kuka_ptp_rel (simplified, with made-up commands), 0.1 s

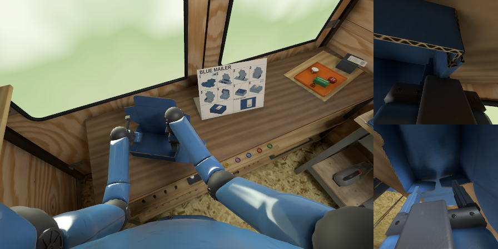R joints -32 26 73 0 -98 -51, 514 52 84, 0 0 -100, 99 -13 0, 78. L joints 11 7 84 10 -65 159, 576 273 25, 46 -7 -89, 14 99 -1, 15. Torso joints 705. Base. Head 0 56. Camera 100 1 859, 56 0 -83, 0 -100 0

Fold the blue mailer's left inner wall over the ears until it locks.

R: PTP_REL {A1 -0.03, A2 0.07, A3 -0.18, A4 -0.01, A5 0.08, A6 0.02}
R: GRIP(79.5)
L: PTP_REL {A1 0.01, A2 0.05, A3 0.13, A4 0.00, A5 -0.21, A6 -0.07}
L: GRIP(5.5)
